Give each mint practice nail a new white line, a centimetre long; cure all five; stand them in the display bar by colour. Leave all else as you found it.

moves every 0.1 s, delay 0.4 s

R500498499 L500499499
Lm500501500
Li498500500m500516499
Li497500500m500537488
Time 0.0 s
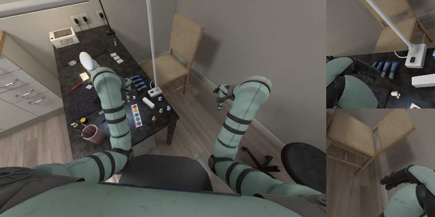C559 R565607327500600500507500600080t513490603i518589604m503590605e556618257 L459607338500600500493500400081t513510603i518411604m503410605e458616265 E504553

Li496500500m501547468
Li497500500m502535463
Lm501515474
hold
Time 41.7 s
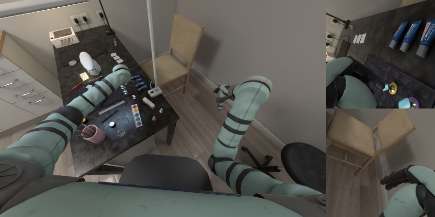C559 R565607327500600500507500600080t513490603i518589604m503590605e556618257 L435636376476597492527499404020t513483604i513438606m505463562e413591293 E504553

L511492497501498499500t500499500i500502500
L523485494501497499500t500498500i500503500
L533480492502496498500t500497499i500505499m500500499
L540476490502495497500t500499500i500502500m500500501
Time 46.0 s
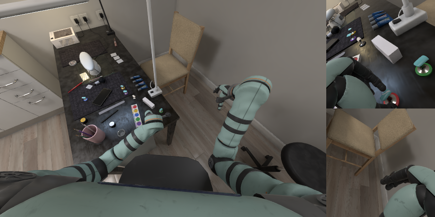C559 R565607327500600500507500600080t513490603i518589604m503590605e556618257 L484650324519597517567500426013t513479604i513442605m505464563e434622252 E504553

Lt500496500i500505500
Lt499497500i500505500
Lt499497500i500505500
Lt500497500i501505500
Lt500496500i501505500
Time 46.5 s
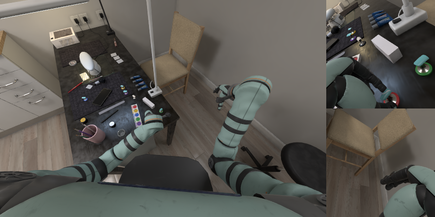C559 R565607327500600500507500600080t513490603i518589604m503590605e556618258 L484650324519597517567499426009t513476604i513445605m505464562e434622252 E504553

Lt500496500i500505500
Lt500496500i500505499
Lt500499500i500503499
Lt501497499i501504498m500500499
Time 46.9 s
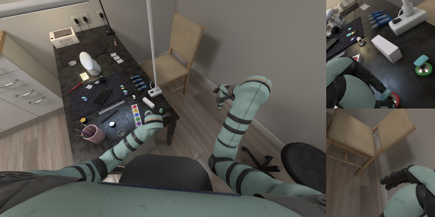C559 R565607327500600500507500600080t513490603i518589604m503590605e556618258 L484650324519597517567499426003t513473604i513451606m505464562e434622252 E504553

Lm500500498
Lt501496499i501504499
Lt500496499m500500498
hold
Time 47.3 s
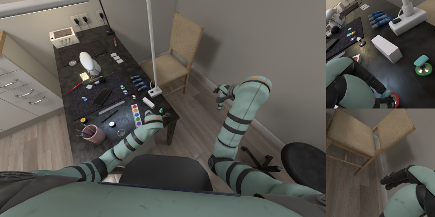C559 R565607327500600500507500600080t513490603i518589604m503590605e556618258 L484649324519597517567500426000t513471605i514454606m505464562e434622252 E504553

hold
hold
Le505502494
hold
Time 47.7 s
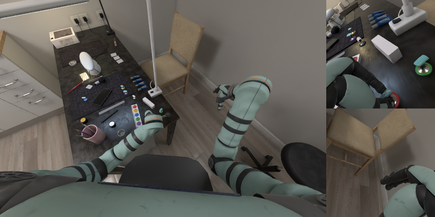C559 R565607327500600500507500600080t513490603i518589604m503590605e556618258 L484650324519597517567499426000t513470604i514454606m505464560e434622252 E504553

L500499499
hold
hold
L499488499
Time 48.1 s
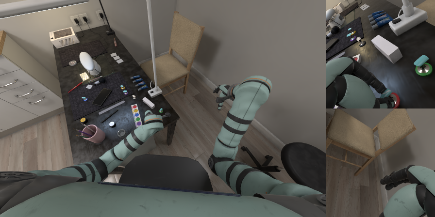C559 R565607327500600500507500600080t513490603i518589604m503590605e556618258 L484649324519597517567500426000t513470604i514455606m505464559e435622251 E504553

L496475500
L487467501500501500500
L477461502501502500500
L471458502501502500500e496499501
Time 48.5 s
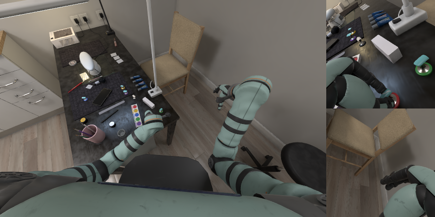C559 R565607327500600500507500600080t513490603i518589604m503590605e556618258 L484650324519597517567500426000t513470604i514455606m505464559e436622251 E504553

L469458503500502500500e499499504
L468458503500502500500e504499506
L468457503500503501500e510499509
L469457503e516497514
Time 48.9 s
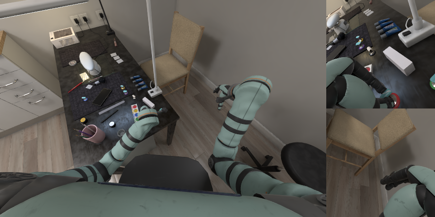C559 R565607327500600500507500600080t513490603i518589604m503590605e556618258 L479636324520596517566500425000t512470604i514455606m505464559e437622249 E504553

L469457503500502501500e522495519
L469457504500503501500e524492526
L471458506500504501500e522488534
L477464512500507501500e519485537
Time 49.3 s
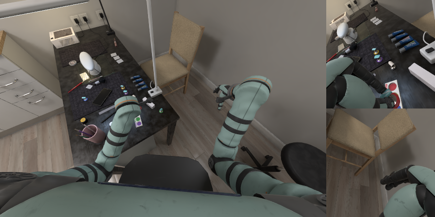C559 R565607327500600500507500600080t513490603i518589604m503590605e556618258 L465618326521596516562499422000t512470604i514455606m505464559e439622251 E504553

L485472517500510501500e521483535
L493483512500507500500e515488521
Le504495507
L500497499
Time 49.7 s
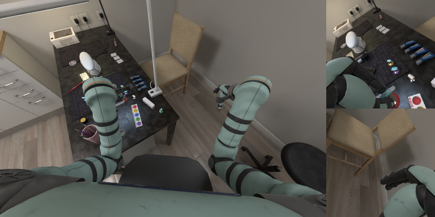C559 R565607328500600500507500600080t513490603i518589604m503590605e556618258 L451600328522596515559499419000t512470604i514455606m505464559e449619262 E504553

L500498498501500501500
L500498499t502496499i500504499m500500499
hold
hold
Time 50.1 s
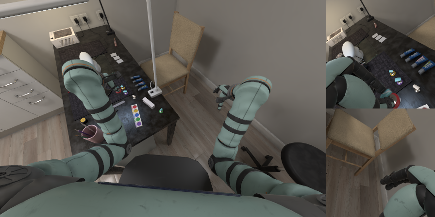C559 R565607327500600500507500600080t513490603i518589604m503590605e556618257 L447593333523596512550499414000t512470604i514455606m505464559e455614271 E504553

hold
hold
hold
hold
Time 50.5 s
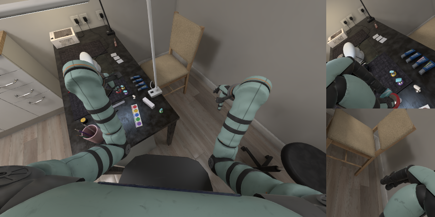C559 R565607327500600500507500600080t513490603i518589604m503590605e556618257 L447592333523597513550500414000t513470604i514454606m505464558e454614271 E504553

L495510518500504500500e453504503
L489522535500507500500e407501504
L481528537500505499500e413493500
L477527533e443490496
L485515519501501499500
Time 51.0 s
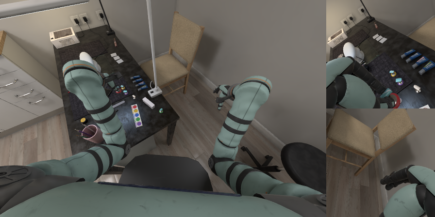C559 R565607327500600500507500600080t513490603i518589604m503590605e556618257 L447592333523597513550500414000t513470604i514455606m505464558e454614271 E504553

L496503505t500496499
hold
hold
L500498499501500500500
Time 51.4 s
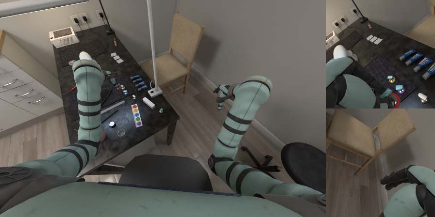C559 R566607327500600500507500600080t513490603i518589604m503590605e557618257 L441604348523597510544499410000t514470604i514455606m505464558e423612272 E504553

hold
Le490496501
Le473489502
Le463482503
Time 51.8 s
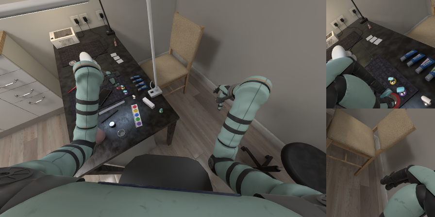C559 R565607327500600500507500600080t513490603i518589604m503590605e556618257 L439605350523597511544499410000t513470604i514455606m505464558e420612272 E504553

Le461477503
Le462473503
Le465471504
Le477479504
